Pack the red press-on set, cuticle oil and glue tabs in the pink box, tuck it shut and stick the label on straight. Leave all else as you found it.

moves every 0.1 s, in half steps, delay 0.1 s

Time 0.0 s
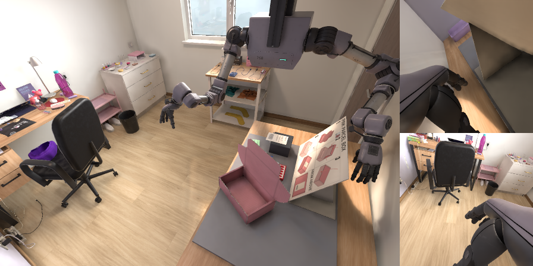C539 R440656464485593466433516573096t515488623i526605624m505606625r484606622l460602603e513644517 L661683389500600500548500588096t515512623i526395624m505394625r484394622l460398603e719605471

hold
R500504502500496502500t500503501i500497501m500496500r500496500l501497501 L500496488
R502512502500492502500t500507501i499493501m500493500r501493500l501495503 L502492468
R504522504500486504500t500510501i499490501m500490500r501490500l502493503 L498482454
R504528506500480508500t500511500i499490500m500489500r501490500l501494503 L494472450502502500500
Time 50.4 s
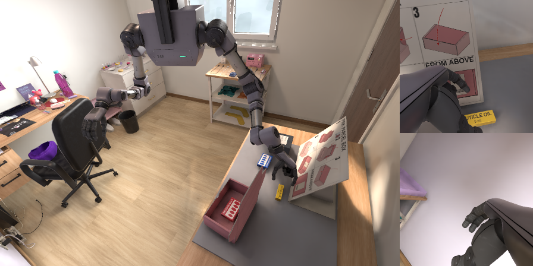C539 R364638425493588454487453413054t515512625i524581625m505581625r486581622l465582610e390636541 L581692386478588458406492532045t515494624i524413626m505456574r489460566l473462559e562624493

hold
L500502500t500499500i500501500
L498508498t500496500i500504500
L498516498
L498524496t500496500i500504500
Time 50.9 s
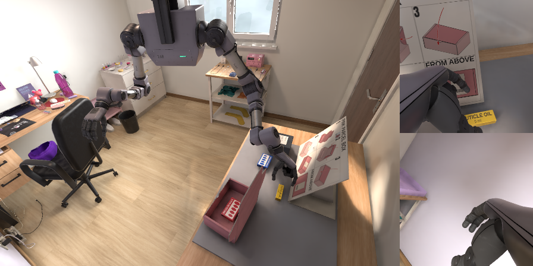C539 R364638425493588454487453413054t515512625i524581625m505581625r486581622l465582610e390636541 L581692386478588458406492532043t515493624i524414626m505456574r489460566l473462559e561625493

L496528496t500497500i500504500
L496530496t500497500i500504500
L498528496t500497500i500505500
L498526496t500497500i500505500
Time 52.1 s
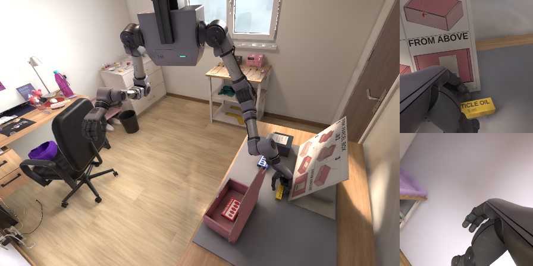C539 R364638425493588454487453413054t515512625i524581625m505581625r486581622l465582610e390636541 L580708384478588458406492532021t515481624i522433626m505456574r489460566l473462559e550630484

L500502500t500495500i499507499
Lt500495500i500507499
Lt500495500i500506500
Lt500497499i500503499
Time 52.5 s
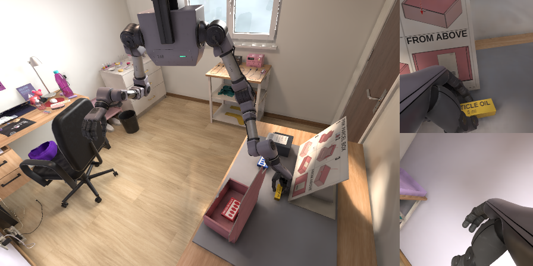C539 R364638425493588454487453413054t515512625i524581625m505581625r486581622l465582610e390636541 L580709383478588458406492532013t515476624i522440626m505456574r489460566l473462559e550630484

Lt500491498i499509496m500500498r500500498l500500499
Lt501484496i499515493m500500497r500500497l500500497
Lt502483495i499516493m500500497
L500496500t503482496i499516494m500500497r500500497
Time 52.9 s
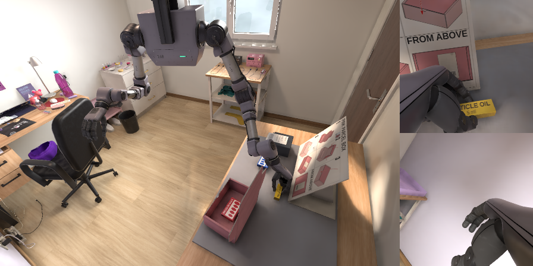C539 R364638425493588454487453413054t515512625i524581625m505581625r486581622l465582610e390636541 L580709383478588458406492532011t514476624i521442625m505456572r489460564l473462558e550630484

L502480504m500500497r500500497l500500498
L504460508m500500497l500500498
L498452514m500500497r500500497l500500498
L484454520m500500497l500499498
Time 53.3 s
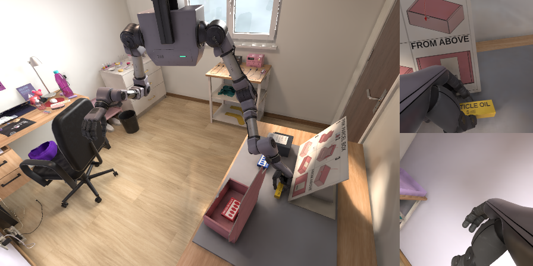C539 R364638425493588454487453413054t515512625i524581625m505581625r486581622l465582610e390636541 L580704384479588458406492532010t514474624i521442625m505456569r489460561l473462555e553629487

L466460530500502502500
L450466540i499517493m500500497r500499498l500499498
L436468551500504500500
L427470557500504500500
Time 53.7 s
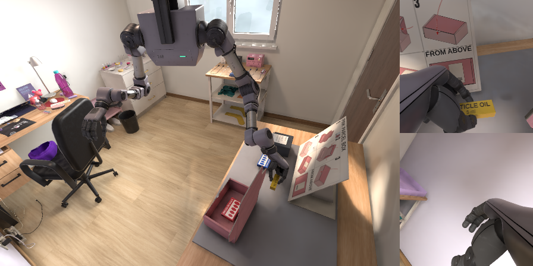C539 R364638425493588454487453413054t515512625i524581625m505581625r486581622l465582610e390636541 L574695391478588458406492532010t514474624i521442626m505456565r489460558l473461553e557627498

L421468559500504500500t505483496m500499498r500499499l500499499
L419468557500504500500
L420470543500506502500
L420474527500506502500r500499499
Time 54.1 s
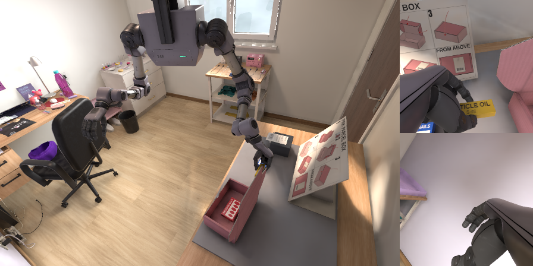C539 R364638425493588454487453413054t515512625i524581625m505581625r486581622l465582610e390636541 L557688403478588459406493535011t514474624i521442626m505455563r488458557l472460551e553628512

L424478505500506500500
L430484483
L436490457500504502500
L441496439500506502500
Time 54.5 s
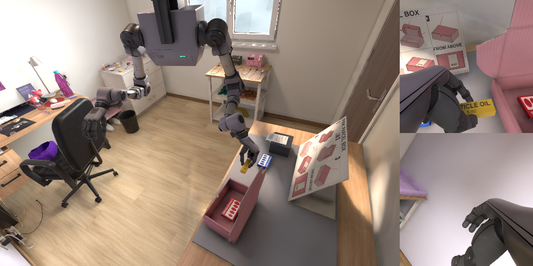C539 R364638425493588454487453413054t515512625i524581625m505581625r486581622l465582610e390636541 L541683405476588459408493538011t515474624i521442626m505455562r488457556l472460551e539633515

L447500420
L455504410500504500500
L459506402500504500500
L463506404500504500500
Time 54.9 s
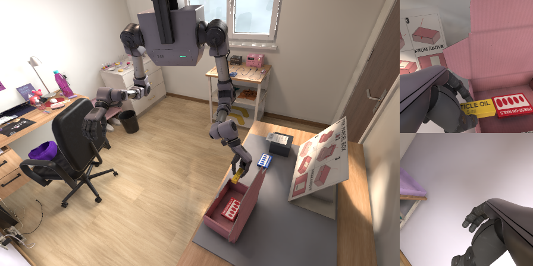C539 R364638425493588454487453413054t515512625i524581625m505581625r486581622l465582610e390636541 L529683389474588460409492541011t515474624i521442626m505455562r488457556l472460551e525638500

L465506406500504500500
L467506412
L473504430500502500500
L484504454
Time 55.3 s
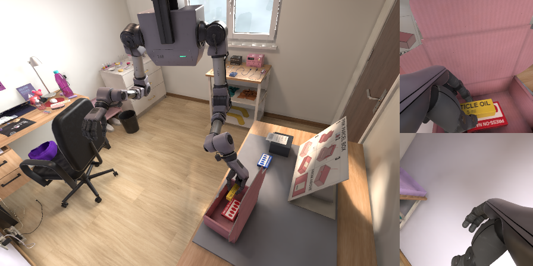C539 R364638425493588454487453413054t515512625i524581625m505581625r486581622l465582610e390636541 L521685368473588461410492543011t515474624i521442626m505455562r488457556l472460551e516638480

L492502478
hold
hold
hold
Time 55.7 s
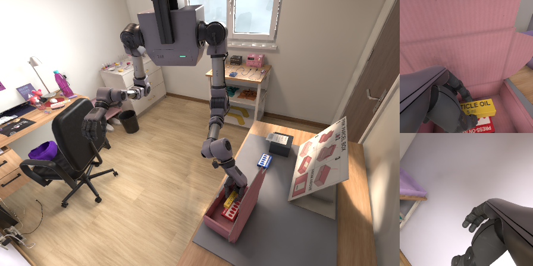C539 R364638425493588454487453413054t515512625i524581625m505581625r486581622l465582610e390636541 L519685362473588462411492544011t515474624i521442626m505455562r488457556l472460551e514636473

L506524498
L508548496
L506558496
L502556498
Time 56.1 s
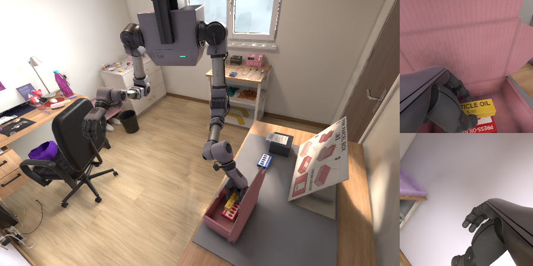C539 R364638425493588454487453413054t515512625i524581625m505581625r486581622l465582610e390636541 L520691362473588462411492544011t515474624i521442626m505455562r488457556l472460551e514636472

L502548500
L502532502
L500516500
hold
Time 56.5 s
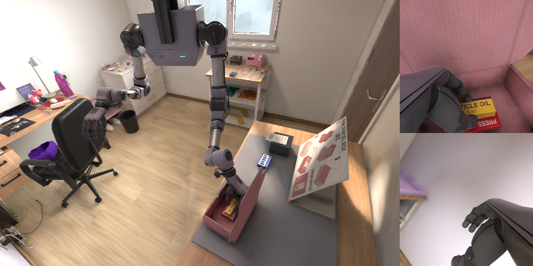C539 R364638425493588454487453413054t515512625i524581625m505581625r486581622l465582610e390636541 L520701362473588462411492544011t515474624i521442626m505455562r488457556l472460551e514635470

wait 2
L500504500t501491498i499509497
Lt499500500i500501500
L500506500t500501500i500499500
hold
Lt501500500i500499500
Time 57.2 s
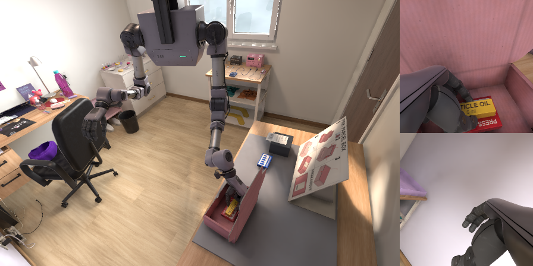C539 R364638425493588454487453413054t515512625i524581625m505581625r486581622l465582610e390636541 L520702361473588461411492544013t514476625i522441626m505455562r488457556l472460551e513635469

L500494502t500501500i500499500
L500472502t500505500i500495500m500500501
L498450500500502500500t500508499i501488499m500501505r500502505l500501504
L492444502498508500500t500509500i501486500m500502507r500501505l501502505
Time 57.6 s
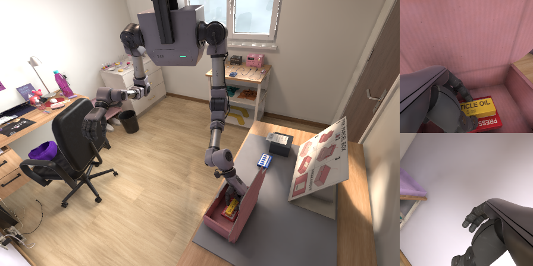C539 R364638425493588454487453413054t515512625i524581625m505581625r486581622l465582610e390636541 L520699362473588462411492544016t515478625i522438626m505455563r488457556l472460551e514635470

L486448508496514500500t500509500i501486500m500502508r500500506l501502506
L476462514494522502500t500507500i501490500m500500506r500501506l500501504
L468474516492530504500t500504500m500499504l500500503
L464482518490534504500t500501500m500499503
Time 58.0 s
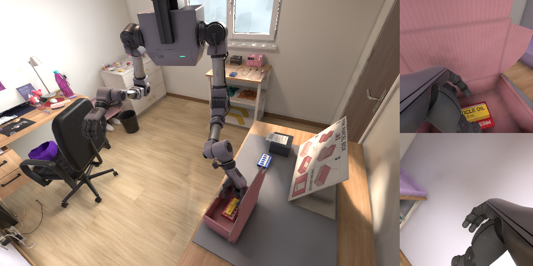C539 R364638425493588454487453413054t515512625i524581625m505581625r486581622l465582610e390636541 L517689363469587462416493553034t515488624i523422626m505457571r489459563l473462558e515637476

L464486518490536504500t500499500r500500501
L464488518490536506500t500498500r500500501
L464488518490536506500
L464488518490536504500
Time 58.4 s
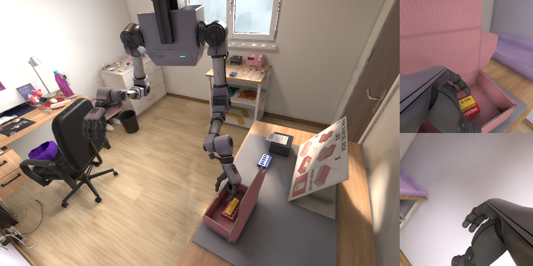C539 R364638425493588454487453413054t515512625i524581625m505581625r486581622l465582610e390636541 L509685367456583466432495574036t515489624i524419625m505456574r489460566l473462559e517638484

L466488516492534504500
L474490512494526504500
L482494510494518502500
L490498506496510502500
